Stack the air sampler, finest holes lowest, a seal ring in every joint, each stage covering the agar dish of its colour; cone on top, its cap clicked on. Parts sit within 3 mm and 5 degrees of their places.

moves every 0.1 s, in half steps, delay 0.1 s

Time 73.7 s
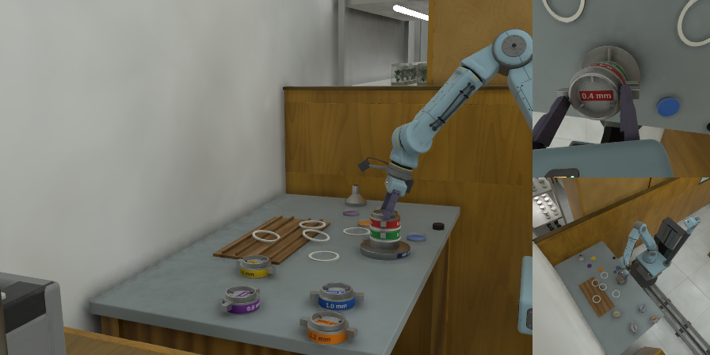C511 R576600637466594505512499599072e656498635

hold
hold
R500484503
R497468506e520498507
R479468511500502500500e510508519
R456480517499504501500e486518525
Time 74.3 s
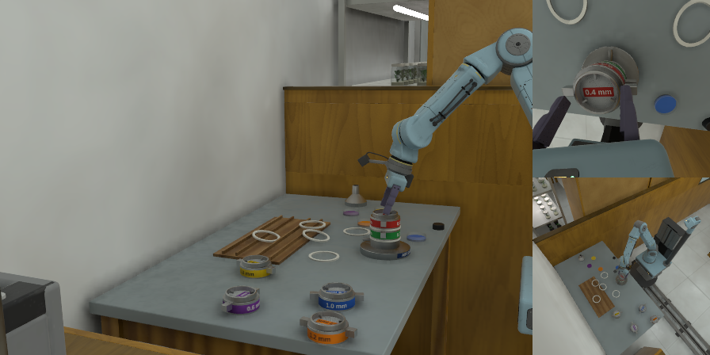C511 R576595638466594505513499599072e658498635

R429492525500504503500e459528525
R412502532502506504500e441538527
R403514534502506507500
R403524534502508507500
R404534532502508507500
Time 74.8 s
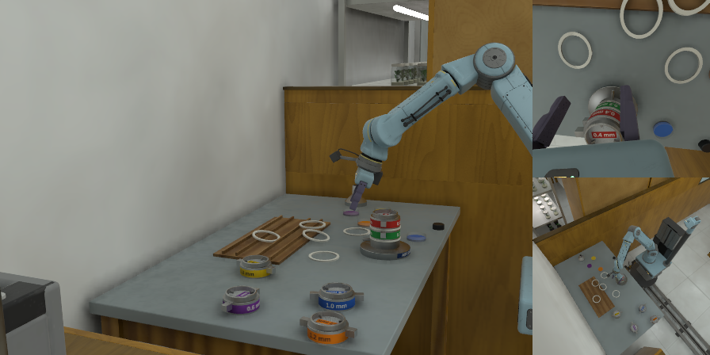C511 R552596647463592508519499598072e642510644

R408546530502508507500
R418558529502506507500
R429564525502506507500
R446560519500504506500
R467548510502502504500
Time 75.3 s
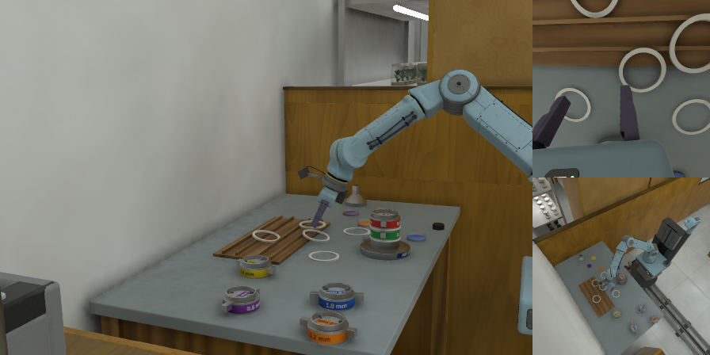C511 R532610653459591511524499597072e627523647

R485526505
hold
hold
hold
R507514498503500508460
R513526498508502515460
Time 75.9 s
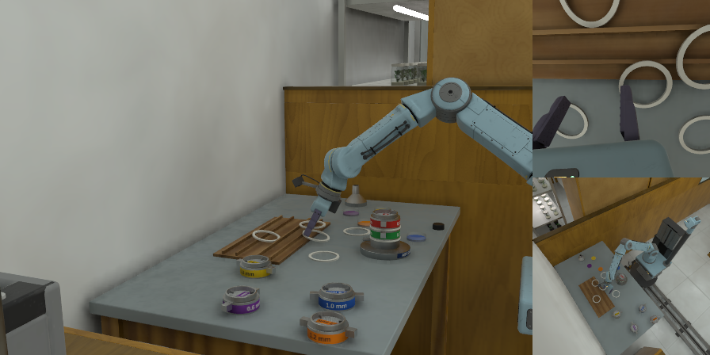C511 R529615654457589512525499597072e622527646

R508528497511500515460
R501524499508500512460
R499518501505500507469
R499512501
R499510501500500500500
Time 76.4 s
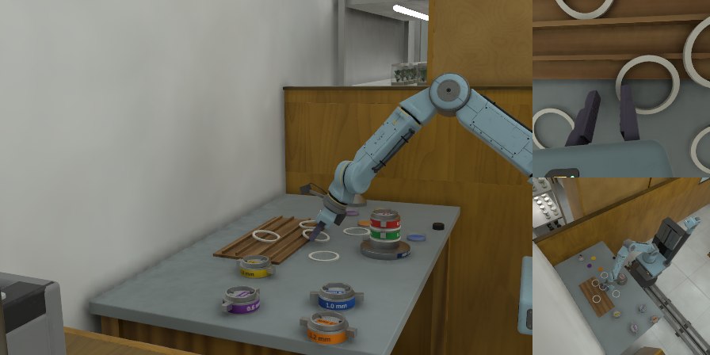C511 R531621654448583518525495597021e618524638

R499508501
hold
hold
hold
R500500500500500500482
hold
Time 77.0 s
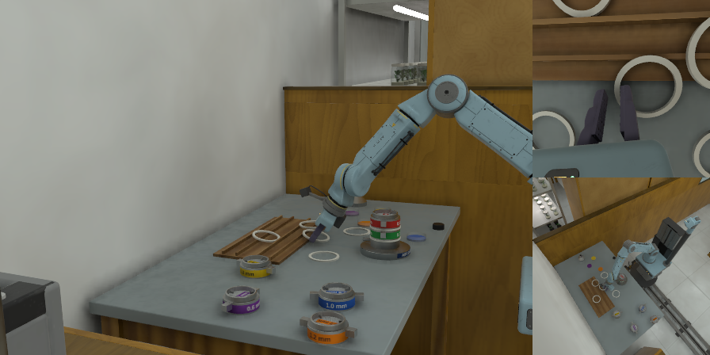C511 R531622654448583518525495597018e617525638

hold
hold
hold
hold
hold
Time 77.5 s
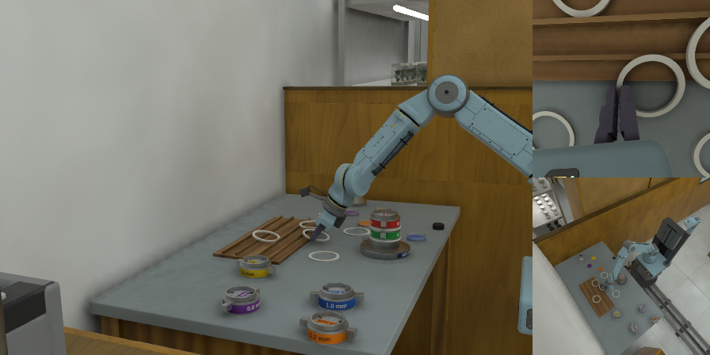C511 R531622654448583518525495597004e617525638

hold
R501490499
R505478497
R510462495499498499500
R514450491496498496500
R526434480494496495500
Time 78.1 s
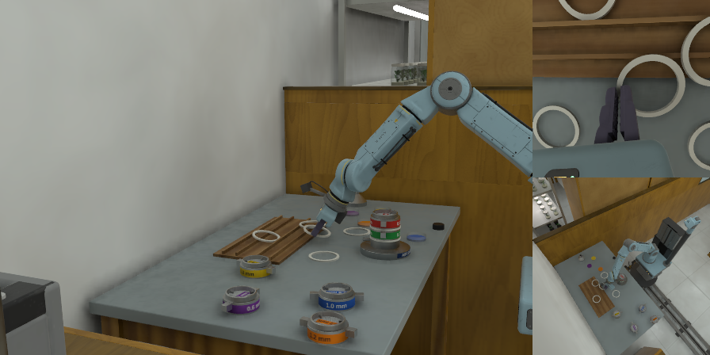C511 R532616653448584517525496597004e623522640

R538424470493494493500
R550424462491494492500
R560432454491494489500
R567442447491494489500
R572454444489494488500
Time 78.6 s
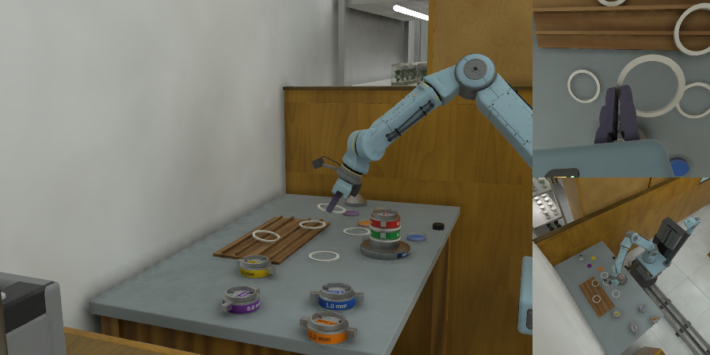C511 R545597643454588508520501598004e640509641

R578468441489492488500
R580482438490492491500e558468493
R580494438491494492500e554476497
R576504442492496490500e545484500
R561508453494496492500e534490504
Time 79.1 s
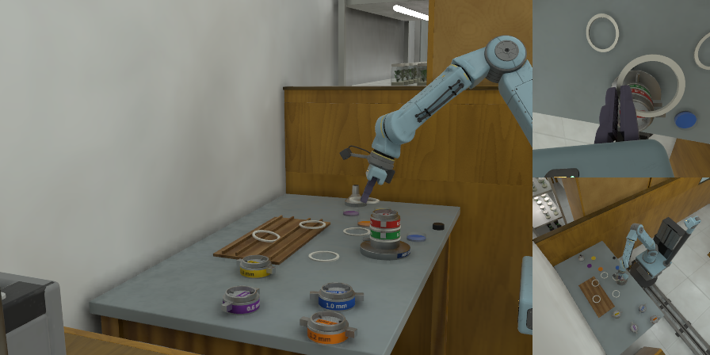C511 R564591629461592498514508599004e653502639

R546508466e523492502
R523506483497500497500e511496499
hold
hold
R500500500
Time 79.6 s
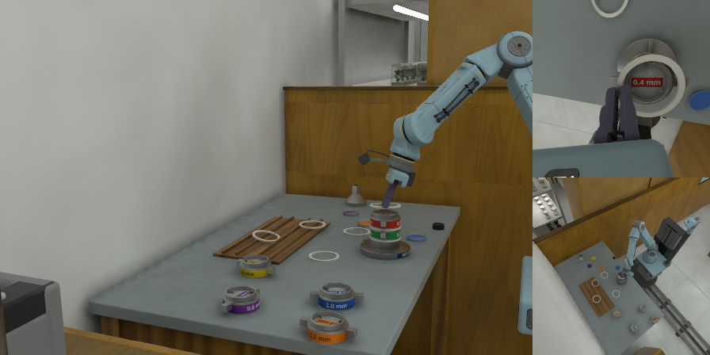C511 R574592621465593495513510599004e658500639

R500502500
R500508500
R500516500
R501516499
R501514499
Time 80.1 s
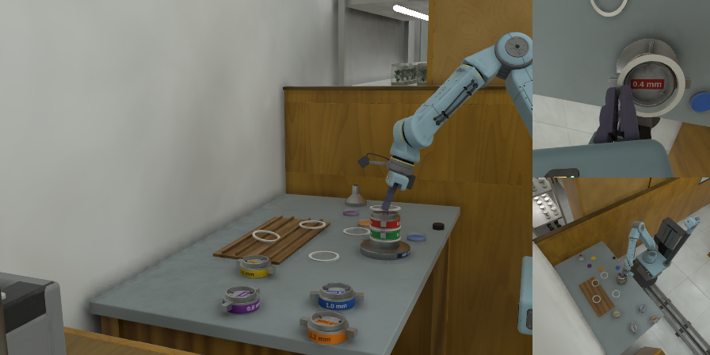C511 R574595621465593495513511599004e657501639

R500512497
R499510499
hold
hold
hold
R500500500501500501510
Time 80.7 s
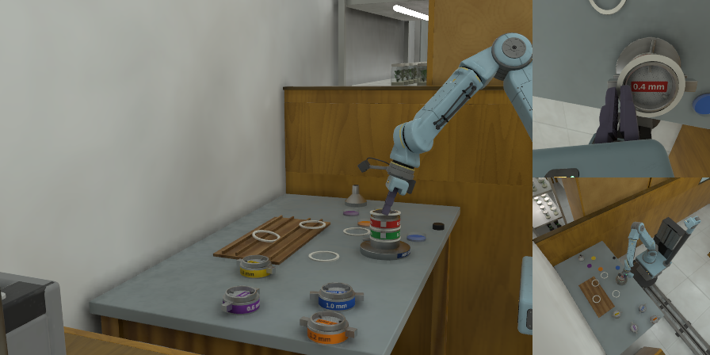C511 R574597620465593495513511599004e656501639

hold
hold
R500500500
hold
R500500503
R500500506
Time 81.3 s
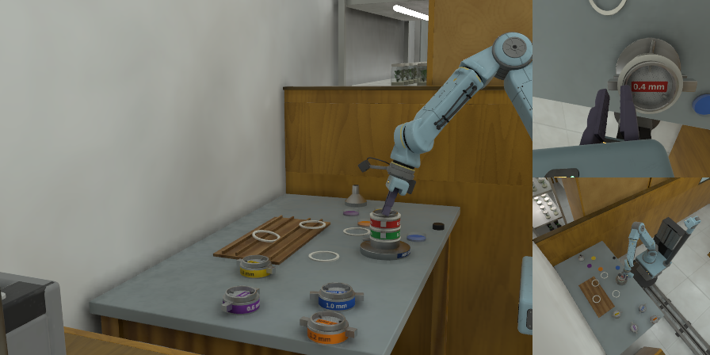C511 R574597620464593495513510599016e656501639

hold
hold
hold
R500488500500500500540
R500476503500500500540
R500476524500502500540
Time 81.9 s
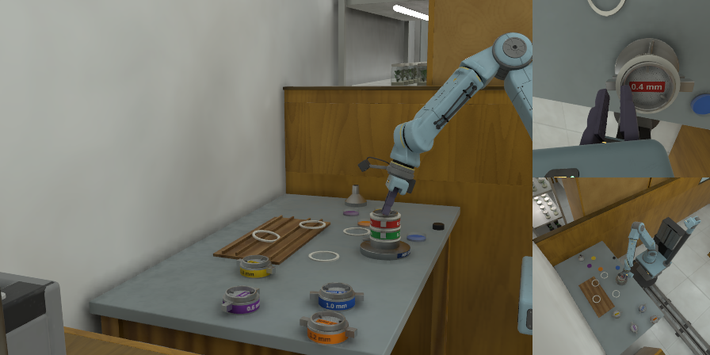C511 R574596621464593495513510599016e656501639

R498486550500504500539
R497498575501506499500
R497504594501510499500
R499510603503512500500
R499512606503512500500
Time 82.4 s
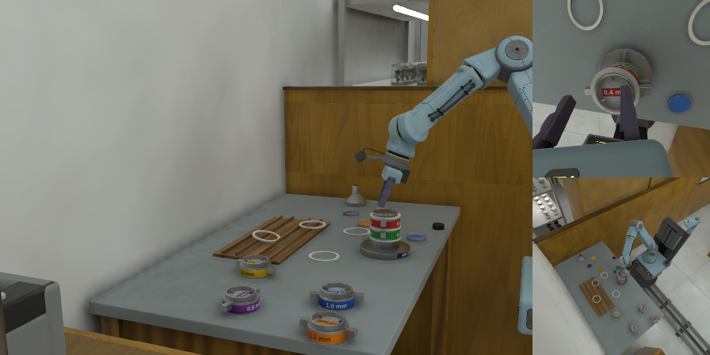C511 R573593639465594498519509598064e662505648

R496514606503512500500
R497518608503514500500
R499520603504514498500
R497520605504514498500
R496522606504514498500
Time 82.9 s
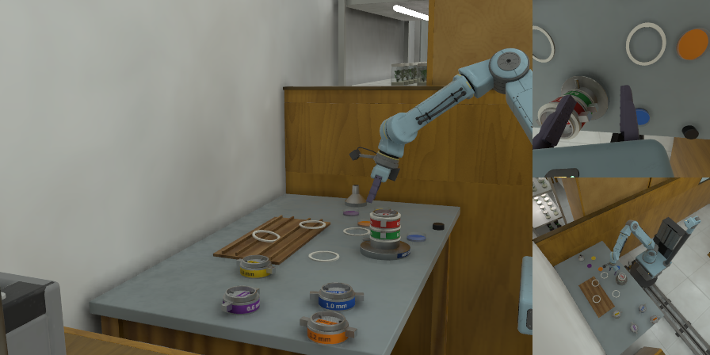C511 R573597665466594504530507595064e663511657

R497522605504514498500
R497524605503514500500
R499524603503514500500
R499524603504514498500
R496526601504514498500
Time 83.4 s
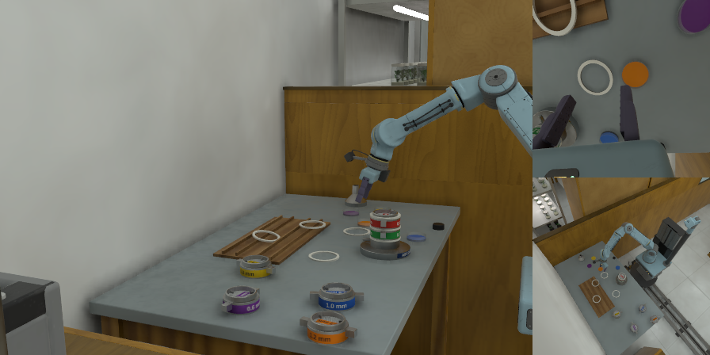C511 R573604695468594511542504591064e661523667

R496528604503514500500
R497528602503512500500
R497530599504512498500
R497532594504510498500
R498530577503508500500
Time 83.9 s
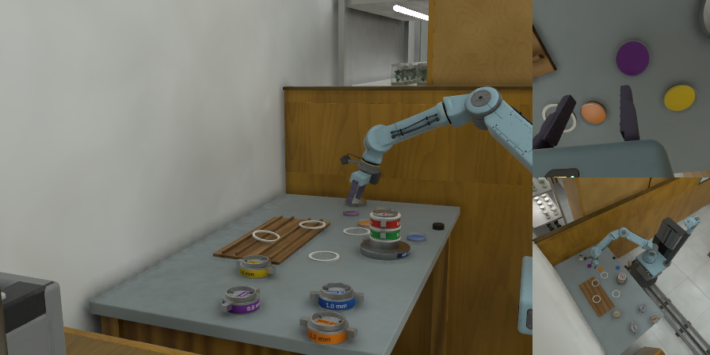C511 R572612725471594518554500584064e653542678

R499526552
R499516526501502499500
hold
hold
hold
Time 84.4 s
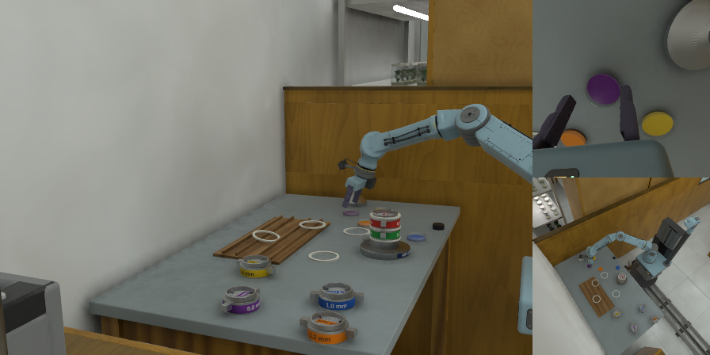C511 R572617735473594520556499583064e651549680

R501512499
R501524496
R501528496
R501520499
R500516500
